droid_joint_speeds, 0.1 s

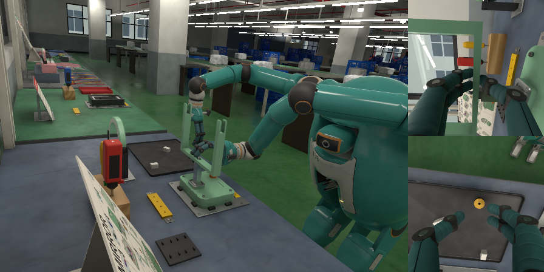R joints 80 90 -68 98 95 -79 -82, 480 -419 86, 1 -1 -100, -34 94 -1, 37, tips 0 -28 145, 12 27 147, -12 27 146. L joints 126 -12 -129 74 -138 95 -36, 563 -133 132, 99 14 0, 0 1 -100, 4, tips 0 11 145, 12 -10 146, -12 -10 145. Torso joints 438. Base. Camera 863 650 483, -36 -88 -31, -93 35 9

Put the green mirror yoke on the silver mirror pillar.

[0.00, 0.00, 0.00, 0.00, 0.00, 0.00, 0.00, 0.70, 0.000, 0.000, 0.000, 0.000, 0.000, 0.000, 0.000, 0.000, 0.000, -0.06, -0.03, -0.03, -0.06, -0.02, -0.01, 0.01, 1.00, 0.000, 0.000, 0.000, 0.000, 0.000, 0.000, 0.000, 0.000, 0.000, 0.000, 0.000, 0.000, 0.00]
